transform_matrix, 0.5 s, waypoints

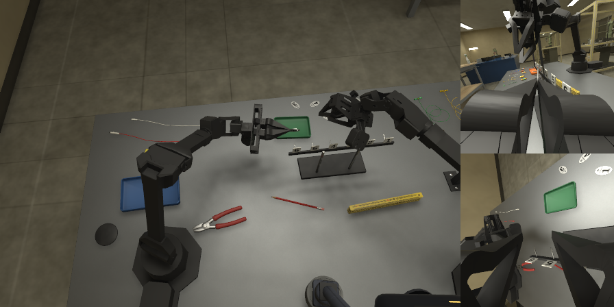R 461 18 238, 25 62 -74, 5 -77 -63, 38. L 430 131 202, -2 -100 2, -98 2 -21, 0. Camera -143 178 1094, 47 11 -87, 11 -99 -7
right matrix: 0.967 0.046 0.250 0.461 -0.124 -0.773 0.622 0.018 0.222 -0.633 -0.742 0.238; gripper: 0.038
left matrix: -0.212 -0.977 -0.021 0.430 0.025 0.016 -1.000 0.131 0.977 -0.213 0.021 0.202; gripper: 0.000

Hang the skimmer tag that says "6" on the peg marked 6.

right matrix: 0.967 0.046 0.250 0.461 -0.124 -0.773 0.622 0.018 0.222 -0.633 -0.742 0.236
left matrix: -0.154 -0.986 0.057 0.427 -0.079 -0.045 -0.996 0.139 0.985 -0.158 -0.071 0.154
